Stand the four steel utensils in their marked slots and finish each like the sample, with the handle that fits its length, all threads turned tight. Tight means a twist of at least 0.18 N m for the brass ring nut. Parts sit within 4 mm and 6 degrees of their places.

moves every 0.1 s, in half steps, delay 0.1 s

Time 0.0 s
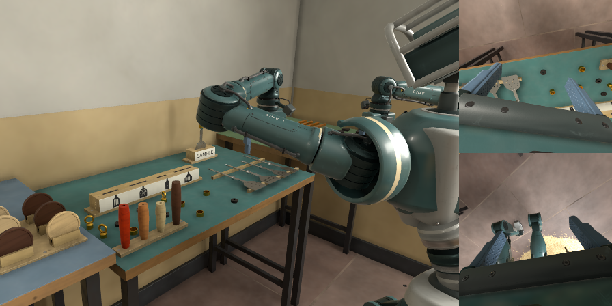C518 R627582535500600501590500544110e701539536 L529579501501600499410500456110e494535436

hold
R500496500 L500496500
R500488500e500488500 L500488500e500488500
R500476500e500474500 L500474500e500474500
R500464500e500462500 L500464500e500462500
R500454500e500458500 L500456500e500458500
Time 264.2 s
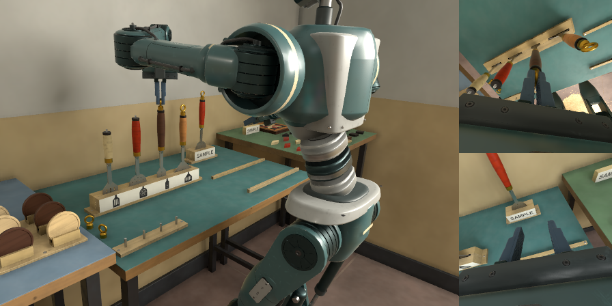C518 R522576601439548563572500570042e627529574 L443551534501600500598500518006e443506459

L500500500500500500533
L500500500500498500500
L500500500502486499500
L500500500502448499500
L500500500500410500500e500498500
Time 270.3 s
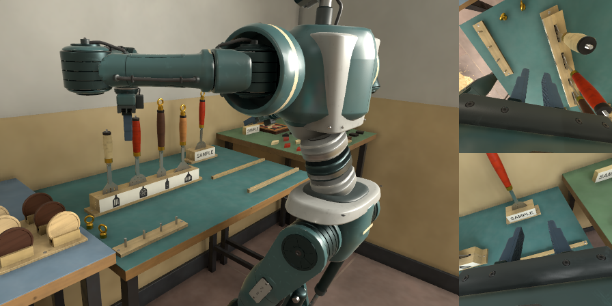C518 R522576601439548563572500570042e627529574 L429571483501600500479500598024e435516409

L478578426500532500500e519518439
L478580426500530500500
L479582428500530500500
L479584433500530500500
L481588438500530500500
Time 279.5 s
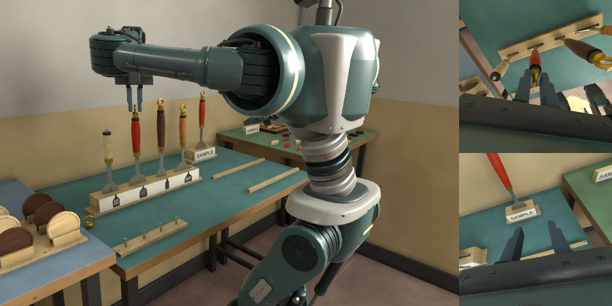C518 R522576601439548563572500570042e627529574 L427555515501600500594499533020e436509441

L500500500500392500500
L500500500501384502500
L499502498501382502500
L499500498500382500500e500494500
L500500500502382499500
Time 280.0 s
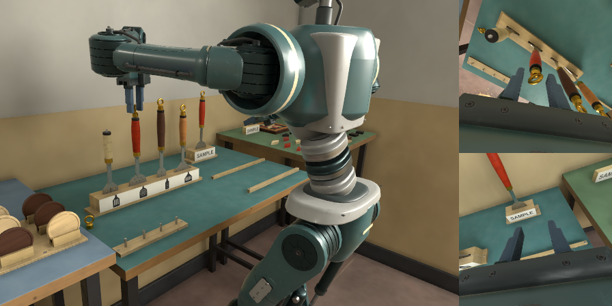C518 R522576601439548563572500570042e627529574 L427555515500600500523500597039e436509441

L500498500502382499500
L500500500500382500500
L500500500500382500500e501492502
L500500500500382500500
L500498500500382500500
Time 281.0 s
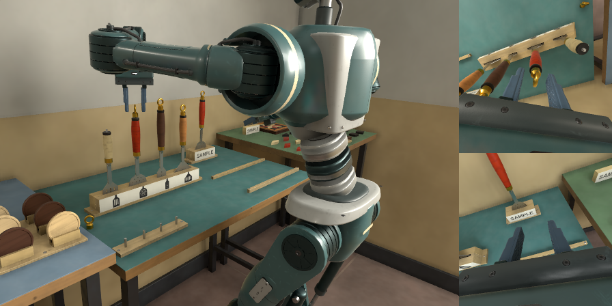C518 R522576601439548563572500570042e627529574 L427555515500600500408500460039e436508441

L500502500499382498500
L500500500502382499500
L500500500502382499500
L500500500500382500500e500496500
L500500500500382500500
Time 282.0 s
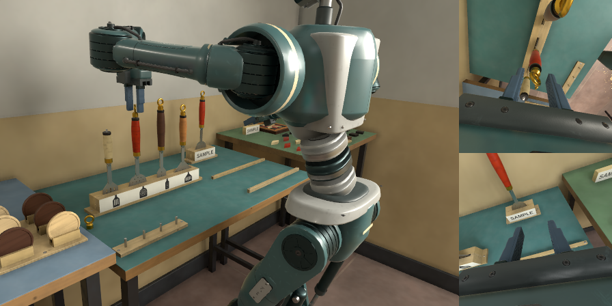C518 R522576601439548563572500570042e627529574 L427555515501600500587499451039e436507441

L500500500500456500500
L500500500
hold
hold
L500500500500504500461
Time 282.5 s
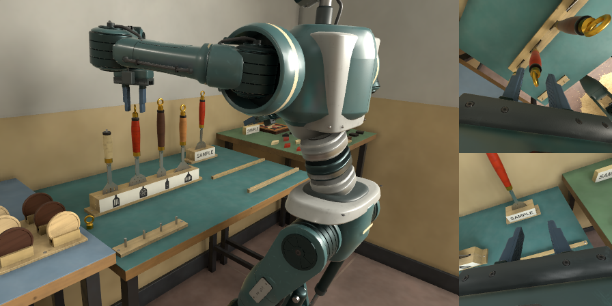C518 R522576601439548563572500570042e627529574 L427555515501600500598499479039e436506441

L500500500500514500500
L500500500500554500500
L500500500500594500500e500500500
L500500500500612500500
L500500500500616500500
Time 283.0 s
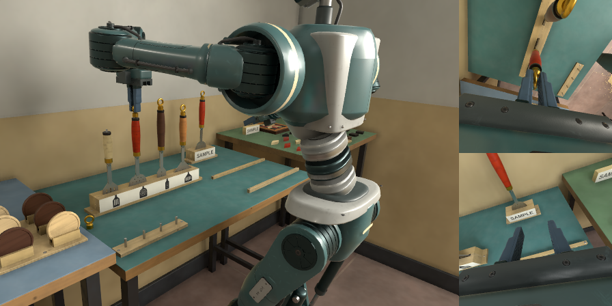C518 R522576601439548563572500570042e627529574 L427555515501600500576500435006e436507441

L500500500500618500500e500502500
L500500500500618500500
L500500500500618500500
L500500500501618502500e500496500
L500500500501618502500
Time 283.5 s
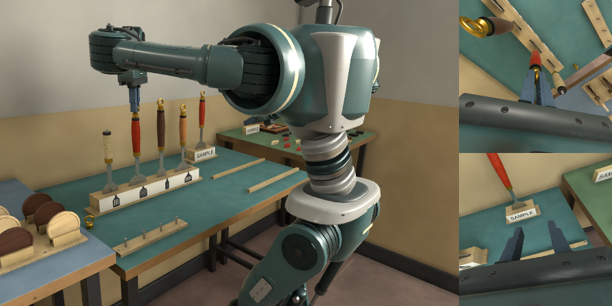C518 R522576601439548563572500570042e627529574 L427555515501600500477500403006e436508441

L500500500500616500500
L500500500500616500500
L500500500500618500500e500500500
L500500500500618500500
L500500500501618502500
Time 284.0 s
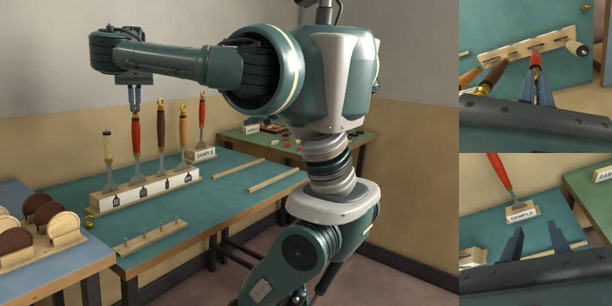C518 R522576601439548563572500570042e627529574 L427555515501600500403501477006e436508441

L500500500501618502500
L500500500500616500500e500498500
L500500500500616500500
L501500502500612500500
L500500500500586500500
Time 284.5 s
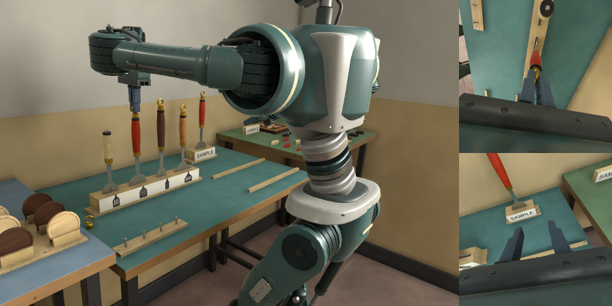C518 R522576601439548563572500570042e627529574 L427555515501600500434501575006e436508441

L500500500500556500500
L500500500500542500500e500494496
L500500500500538500500
L500500500500538500500
L500500500500544500500
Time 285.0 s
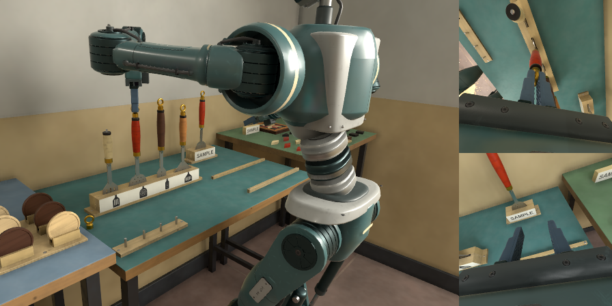C518 R522576601439548563572500570042e627529574 L427555515501600500479500598006e436508441

L500500500500572500500
L500500500500600500500
L500500500500614500500e500498500
L500500500500612500500
L500500500500584500500
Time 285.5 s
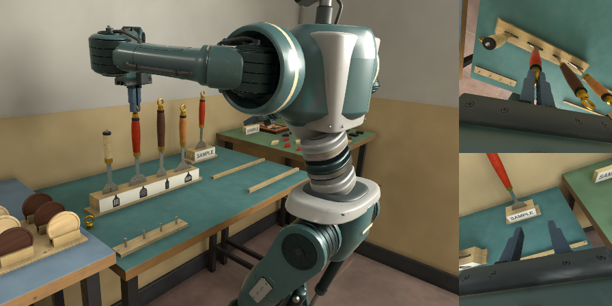C518 R522576601439548563572500570042e627529574 L427555515501600500557500582006e436509441

L500500500500554500500
L500500500500542500500
L500500500500540500500
L500500500500538500500
L500500500500536500500
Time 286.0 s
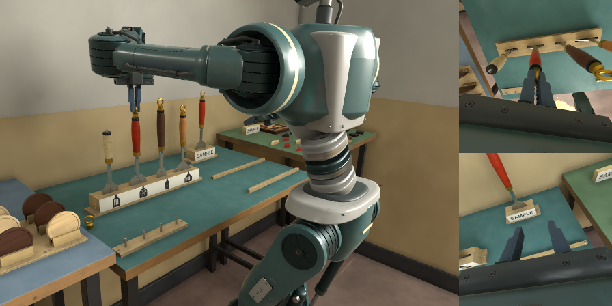C518 R522576601439548563572500570042e627529574 L427555515501600500590499544006e436510441

L500500500500522500500
hold
hold
L500500500500496500533
L500500500500486500500e500492496
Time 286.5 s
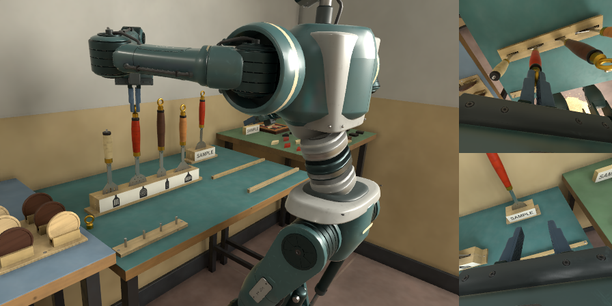C518 R522576601439548563572500570042e627529574 L427555515501600500595499532006e436510441

L500500500500446500500
L500500500501406502500
L500500500500386500500
L500500500500382500500e501494502
L500500500500382500500
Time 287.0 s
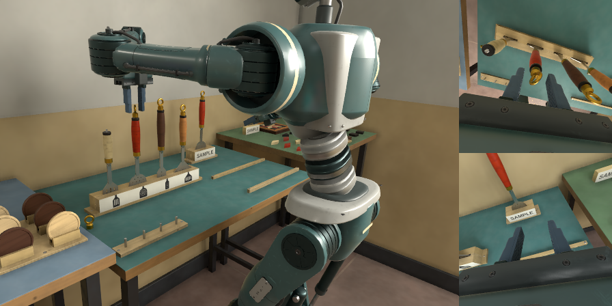C518 R522576601439548563572500570042e627529574 L427555515501600500550500586039e436510441

L500498500500382500500
L500500500500382500500
L500502500500382500500e500498500
L500500500500382500500
L500498500500382500500e501492497
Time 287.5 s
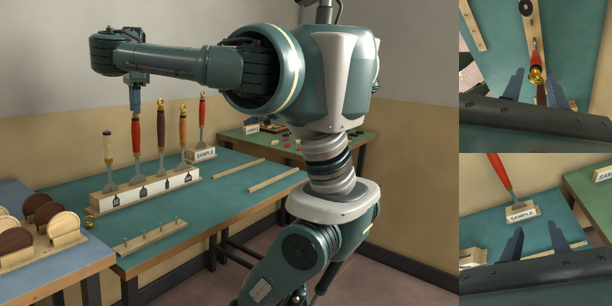C518 R522576601439548563572500570042e627529574 L427555515500600499445501584039e436509441

L500500500500384500500
L500500500502384499500
L500500500502382499500
L500500500500382500500e500498500
L500500500499382498500
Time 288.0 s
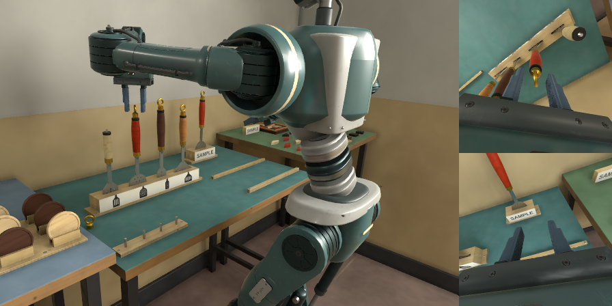C518 R522576601439548563572500570042e627529574 L427555515501600500401501489039e436509441

L500500500500382500500e500496500
L500502500500382500500
L500500500502382499500e500492496
L500500500502382499500
L500498500500382500500
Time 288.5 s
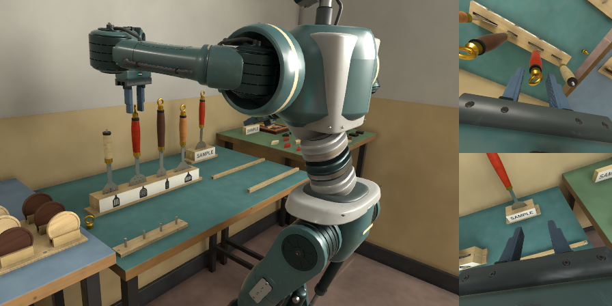C518 R522577601439549563572500570042e627529574 L427555515501600500466501406039e436507441

L500500500500382500500
L500502500500382500500e500496500
L500500500502382499500
L500498500502382499500
L500500500500382500500e501496502
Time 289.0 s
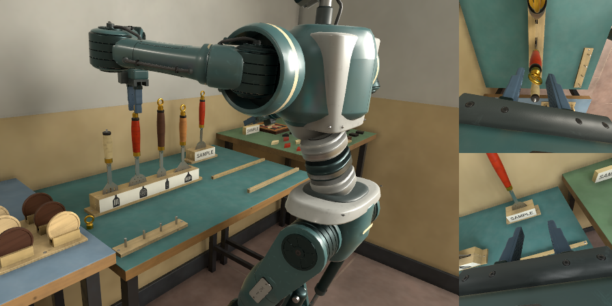C518 R522576601439548563572500570042e627529574 L427555515500600501569500427039e436507441

L500500500500392500500
L500500500500432500500
hold
L500500500500496500500
hold
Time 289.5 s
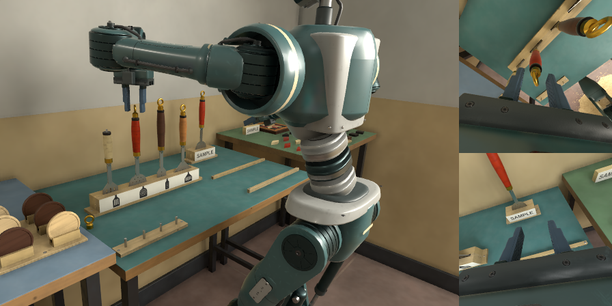C518 R522576601439548563572500570042e627529574 L427555515500600500598500482039e436507441

hold
L500500500500504500461
L500500500500514500500
L500500500500554500500
L500500500500596500500e500498500
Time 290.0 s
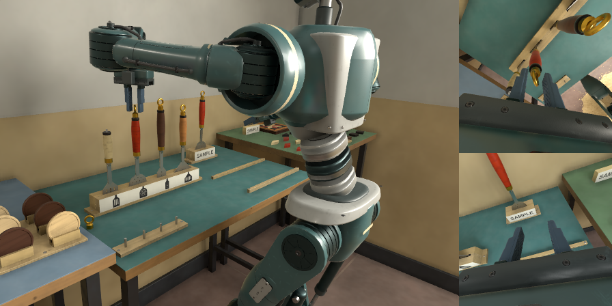C518 R522576601439548563572500570042e627529574 L427555515500600500596500473022e436507441

L500500500500614500500
L500500500500616500500
L500500500500618500500
L500500500498618501500e501498502
L500500500498618501500
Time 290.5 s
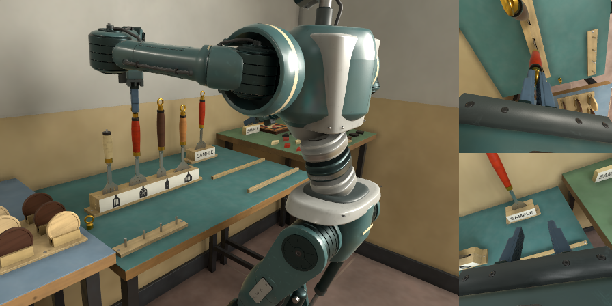C518 R522576601439548563572500570042e627529574 L427555515501600500523500403006e436508441

L498500501500618500500
L500500500500618500500e500498500
L500500500500618500500
L500500500500618500500
L500500500500618500500
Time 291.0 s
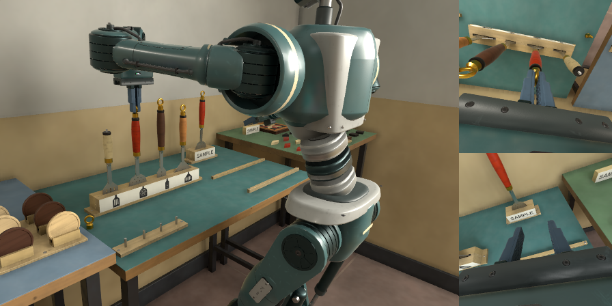C518 R522576601439548563572500570042e627529574 L427555515501600500423501436006e436507441

L500500500498618501500e501500502
L500500500500618500500
L500500500500618500500
L500500500500618500500e500496500
L500500500501618502500
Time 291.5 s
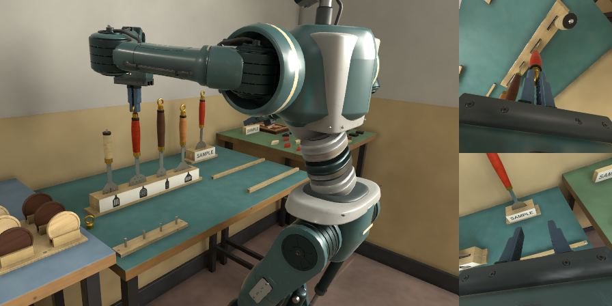C518 R522576601439548563572500570042e627529574 L427555515501600500408501540006e436509441

L502500499501618502500
L500500500500618500500
L500500500500618500500
L500500500500618500500e500500500
L500500500501618502500
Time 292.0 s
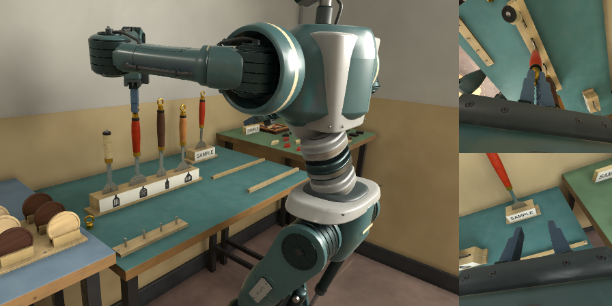C518 R522576601439548563572500570042e627529574 L427555515501600500494500600006e436509441

L500500500501618502500
L500500500500618500500e500498500
L500500500500618500500
L500500500500610500500
L500500500500570500500
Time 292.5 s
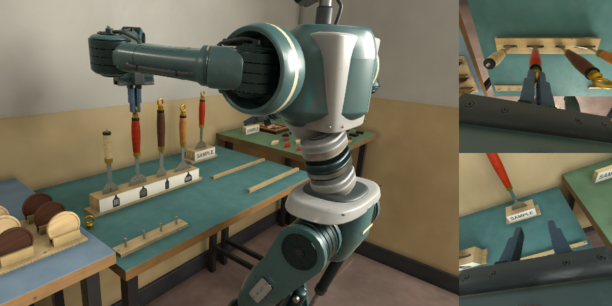C518 R522576601439548563572500570042e627529574 L427555514501600500586499551006e436509441

hold
L500500500500504500500
hold
L500500500500500500533
L500500500500496500500
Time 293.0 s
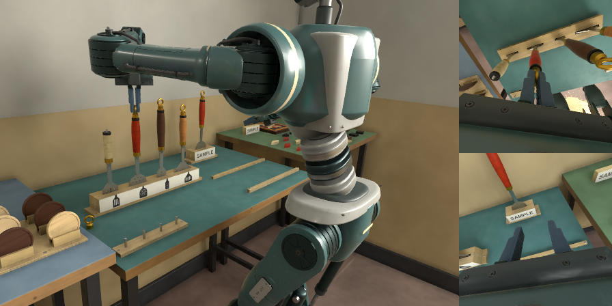C518 R522576601439548563572500570042e627529574 L427555514501600500595499532006e436510441

L500500500500486500500
L500500500500446500500e500496500
L500500500500404500500
L500500500500386500500e500496500
L500500500500384500500
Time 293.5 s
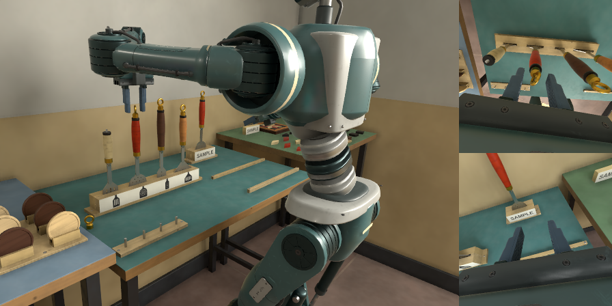C518 R522576601439548563572500570042e627529574 L427555515501600500568500573039e436509441

L500500500500382500500
L500500500500382500500e501494502
L500500500500382500500
L500498500500382500500
L500500500500382500500
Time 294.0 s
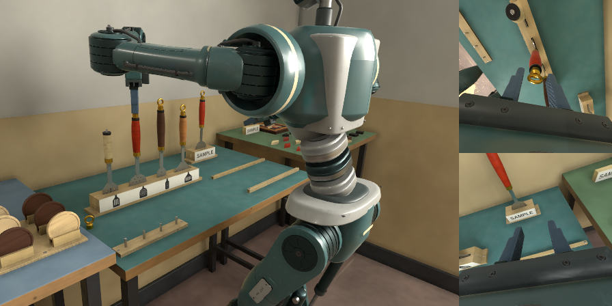C518 R522576601439548563572500570042e627529574 L427555515500600500465500594039e436509441

L500502500500382500500e500498500
L500500500500382500500
L500500500500382500500e501492502
L500502500502382499500
L500500500502382499500
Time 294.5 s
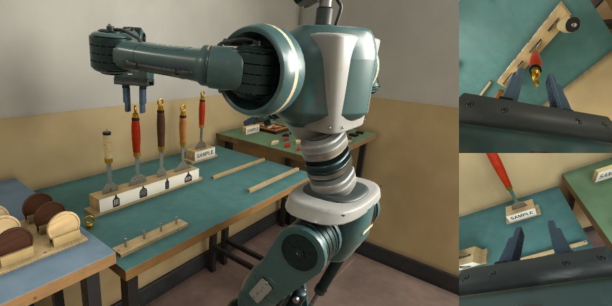C518 R522577601439549563572500570042e627529574 L427555515500600499401500511039e436508441

L500498500500382500500
L500500500499384498500e501492502
L500500500502384499500
L498498501500382500500
L500500500500382500500
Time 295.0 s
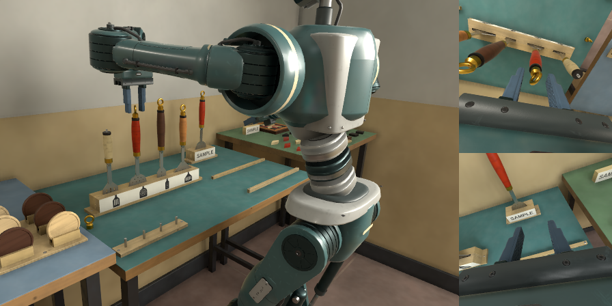C518 R522576601439548563572500570042e627529574 L427555515500600500446500416039e436507441

L501500502500382500500e501494502
L500500500502382499500
L500500500502382499500
L499502498500382500500
L500500500500382500500e500496500
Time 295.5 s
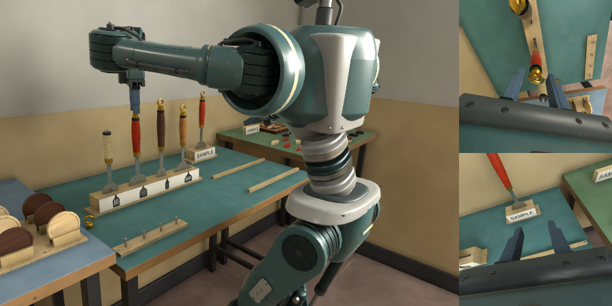C518 R522576601439548563572500570042e627529574 L427555515501600500551500414039e436507441

L500500500500382500500
L500500500500390500500
L500502500500432500500
L500500500500476500500
hold
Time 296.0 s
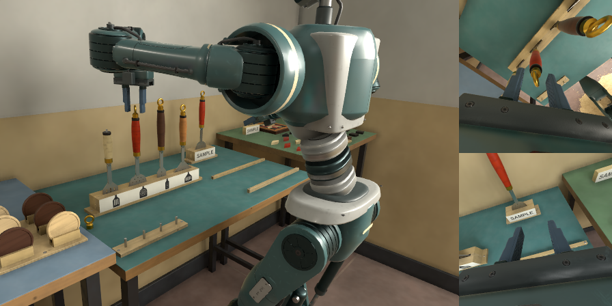C518 R522576601439548563572500570042e627529574 L427555515500600500598500482039e436507441

hold
L500500500500504500461
L500500500500514500500e501490497
L500500500500554500500
L500500500500596500500
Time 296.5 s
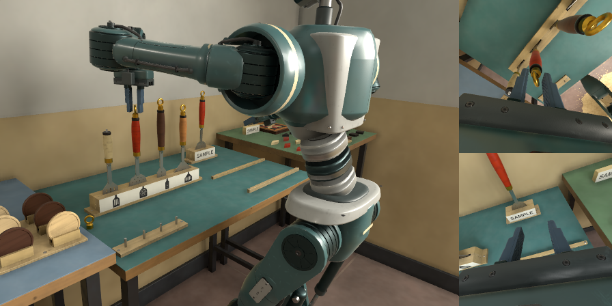C518 R522576601439548563572500570042e627529574 L427555515500600500596500473020e436506441

L500500500500614500500
L500500500500616500500
L500500500500618500500e500498500
L500500500500618500500
L500500500500618500500
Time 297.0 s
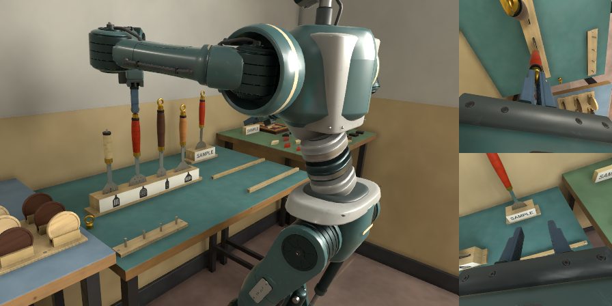C518 R522576601439548563572500570042e627529574 L427555515501600500523500403006e436507441

L500500500500618500500
L500500500500618500500e500500500
L500500500500612500500
L500500500500586500500
L500500500500556500500
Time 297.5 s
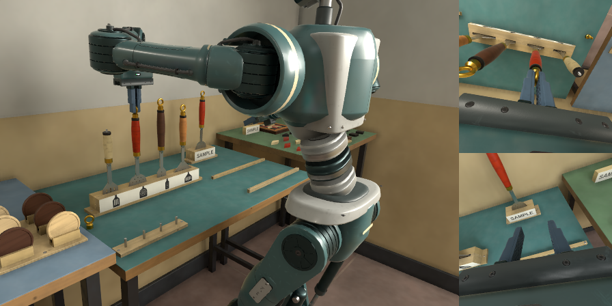C518 R522576601439548563572500570042e627529574 L427555515501600500427501432006e436508441

L500500500500542500500
L500500500500540500500
L500500500500538500500
L500500500500544500500e500494500
L500500500498572501500
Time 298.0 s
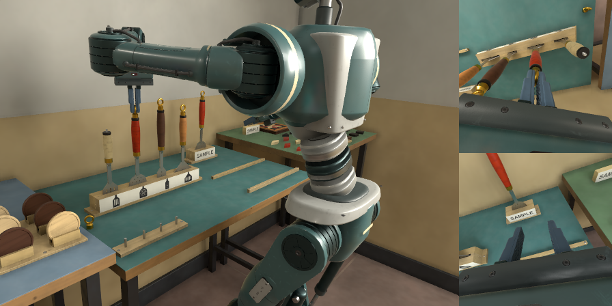C518 R522576601439548563572500570042e627529574 L427555515501600500406501467006e436509441

L500500500498600501500
L502500499500614500500
L500500500500618500500e500498496
L500500500500618500500
L500500500500618500500
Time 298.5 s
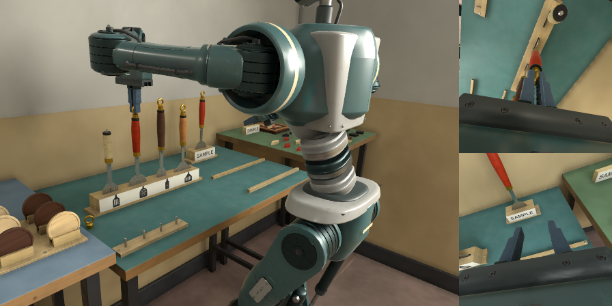C518 R522576601439548563572500570042e627529574 L427555515501600500419501559006e436509441

L500500500500618500500
L500500500500618500500e501496502
L500500500501618502500
L500500500501618502500
L500500500500618500500
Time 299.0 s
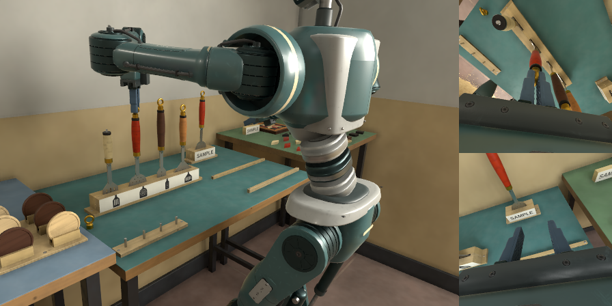C518 R522576601439548563572500570042e627530574 L427555515500600500516500599006e436509441

L500500500500618500500e500496500
L501500502501618502500
L500500500501610502500
L500500500500570500500
hold
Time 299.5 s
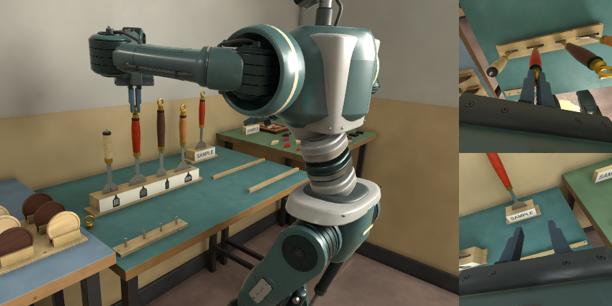C518 R522576601439548563572500570042e627529574 L427555515500600500593500536006e436509441

hold
hold
L500500500500498500533
L500500500500486500500
L500500500500446500500
L500500500500404500500e500496500
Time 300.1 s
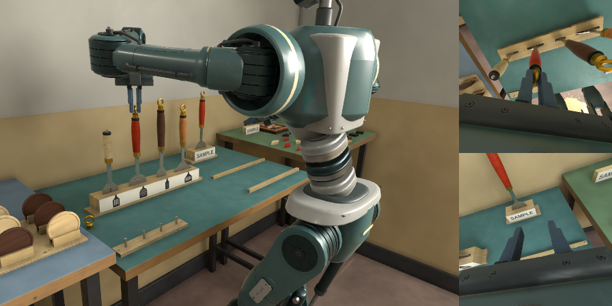C518 R522576601439548563572500570042e627529574 L427555515500600500593500536015e436510441

L500500500500386500500
L500500500501384502500
L500502500500382500500e500498500
L498500501500382500500
L500500500500382500500
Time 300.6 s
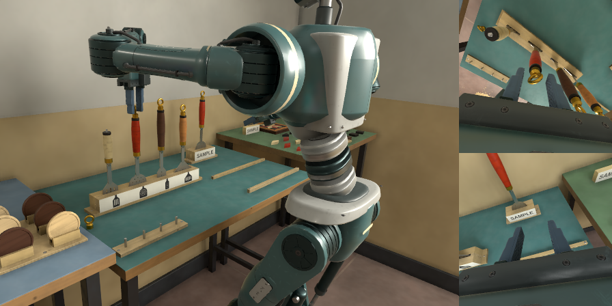C518 R522576601439548563572500570042e627529574 L427556515500600500520500598039e436509441

L500500500500382500500e501494502
L500500500500382500500
L500498500500382500500
L502500499500382500500
L500500500500382500500e500496496
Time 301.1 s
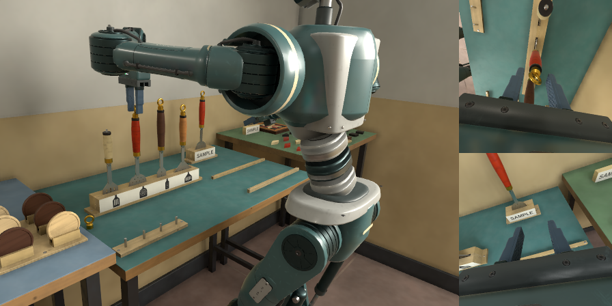C518 R522576601439548563572500570042e627529574 L427555515500600499421501561039e436509441

L500500500502382499500
L500500500502382499500
L500502500500382500500e501496502
L500500500500382500500
L500498500500382500500
